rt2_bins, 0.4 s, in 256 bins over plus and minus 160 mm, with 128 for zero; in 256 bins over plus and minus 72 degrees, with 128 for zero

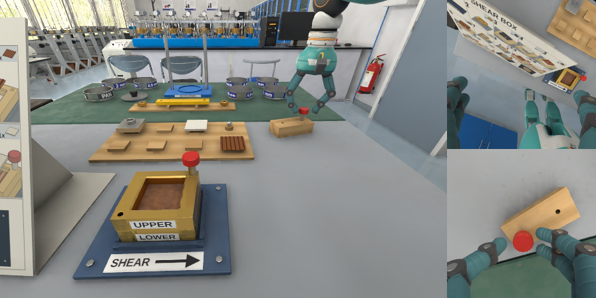R 547 -450 71, 0 0 -100, 62 79 0, 35, tips 0 -27 145, 12 26 147, -12 26 146. L 504 206 425, 0 0 -100, 0 -100 0, 126, tips 0 75 145, 12 -74 147, -12 -74 147. Base. Head -25 33. Camera 189 -38 258, 76 -35 -54, -42 -91 0

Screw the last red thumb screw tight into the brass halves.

0 128 128 125 128 128 128 186 128 129 128 128 126 128 128 127 128 128 128 128 128 128 128 0 128 128 128 128 128 128 128 128 128 128 128 128 128 128
